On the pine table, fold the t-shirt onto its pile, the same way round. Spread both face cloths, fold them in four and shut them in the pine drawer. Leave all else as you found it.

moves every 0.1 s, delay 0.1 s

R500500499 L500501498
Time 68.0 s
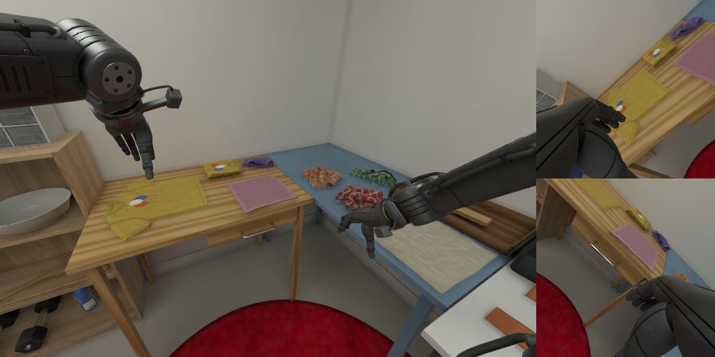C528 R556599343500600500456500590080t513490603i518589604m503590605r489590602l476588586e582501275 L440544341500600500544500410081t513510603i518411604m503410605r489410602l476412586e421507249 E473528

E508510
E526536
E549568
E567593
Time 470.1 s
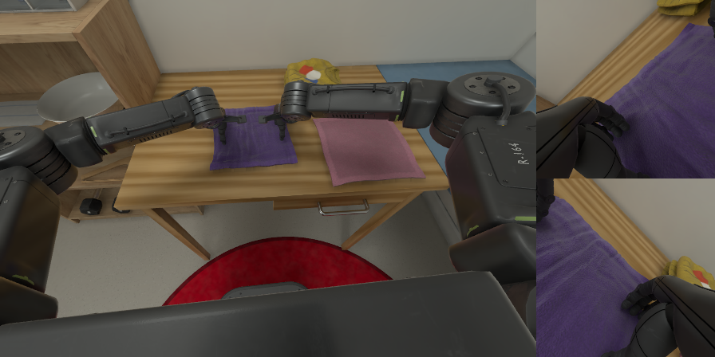C557 R509616368500600502486498599055t513506604i518573605m503573605r489573602l477575591e580554311 L466616364500600502513502401055t513495605i518427605m503427605r489426602l477428593e408564295 E494557

hold
L500501499
R500500499
L500502499
R500501499 L500502499
R500503499 L500503499
R500504499 L500504499
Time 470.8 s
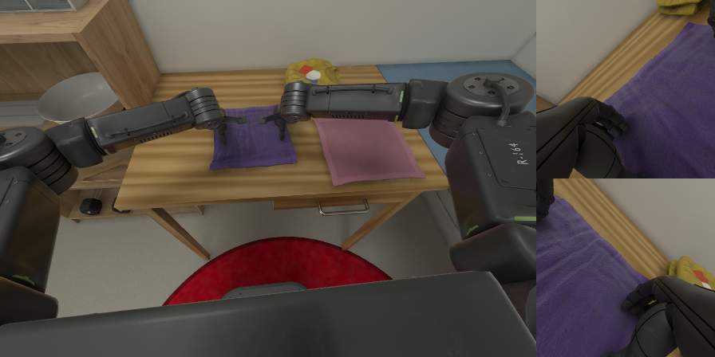C557 R509616368500600502486498599055t513506604i518573605m503573605r489573602l477575591e579554311 L466616364500600502513502401055t513495605i518427605m503427605r489426602l477428593e408564295 E494557

R500504499 L501505499
R500504499 L501505499
L500505499
Rt500499500
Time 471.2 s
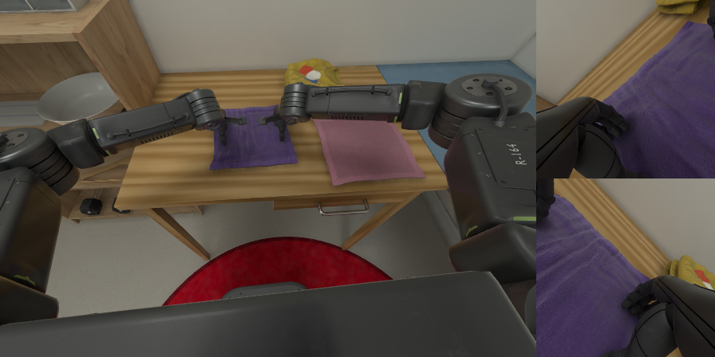C557 R509617368500600502486498599055t512506604i518573605m503574605r489573602l477575591e579555311 L466617364500600502513502401055t512494605i517427605m503427605r489426602l477428593e408565295 E494557

R501502500 L499504499
R502503500 L498503499
L497503499
R503503500t500499500m500499501 L497504499
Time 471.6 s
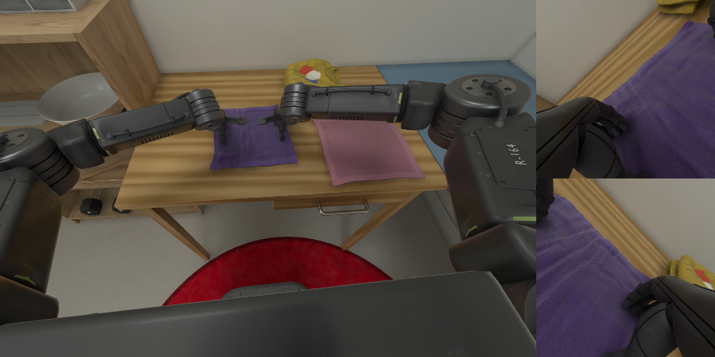C557 R509617368500600502486498599055t513506604i518573605m503574605r489573602l477575591e579555312 L466617364500600502513502401055t513494605i518427605m503427605r489426602l477428593e408565295 E494557

R503503500 L497504499t499500499
R503503500 L496503499i500499500
R503503500 L496503499
R503503500 L495503499t497500500
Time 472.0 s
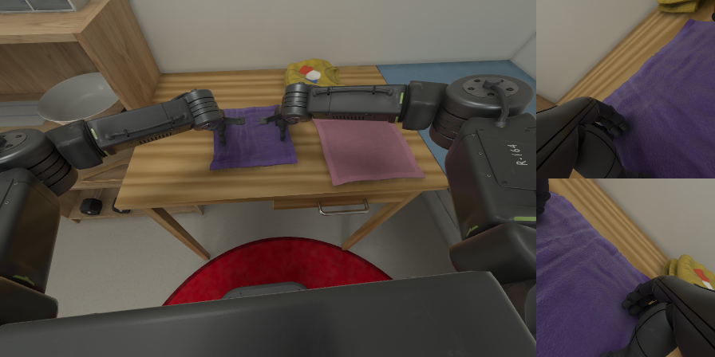C557 R510617369499600502486498599055t514505604i518573605m503573606r489573602l477575591e580555311 L465617364500600502513502401055t514495604i518427605m504427605r489426602l477428593e407565295 E494557

R503503500t498499500 L496503499
R504503500 L496503499
Rt498500500 L496503499
R503503500i499500500 L495504499
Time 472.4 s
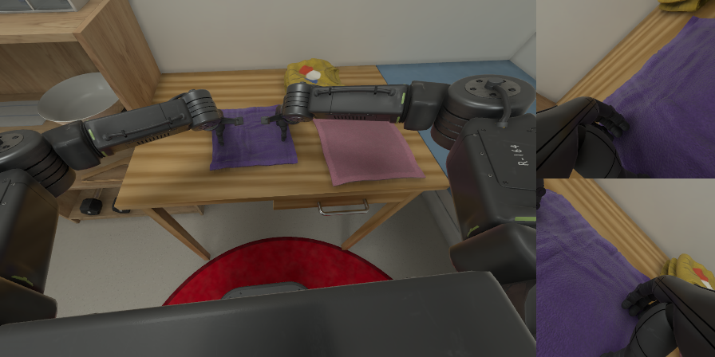C557 R511617369499600502486498599055t513505604i518573605m503572606r489573602l477575591e580555311 L464617364500600503513503401055t513494604i518427605m504427605r489426602l477428593e406565294 E494557

R503503499t498500500
Rm500501499 Lt498500501
Rt498500500 L498503499
hold
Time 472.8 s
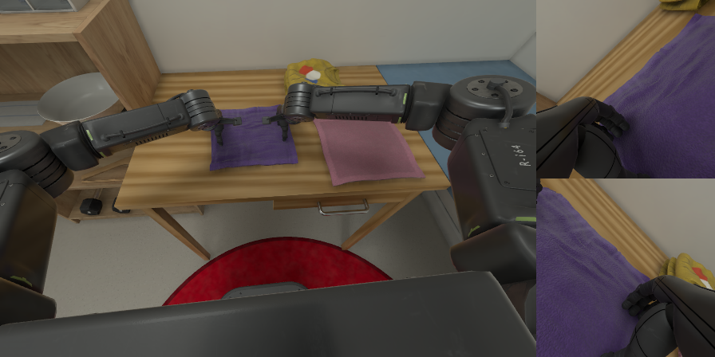C557 R512617369499600502486498599055t513505604i517573605m503573605r489573602l477575591e581555311 L463617364500600502512502401055t513494604i518427605m504427605r489426602l477428593e406565294 E494557

Rt497500500 L498504499
R501503500 Lt497501500m499500500
Ri501500500 Lt498501500i500501500r500502500l499499499
Rm500500501 Lt499495500i500503500m500502500r500506500l499503499
Lt500490499i500506500m500503500
Lt500487499i500507500m500504500l500502499
Rt498501500 Lt500489499m500504500r500503500l500501499
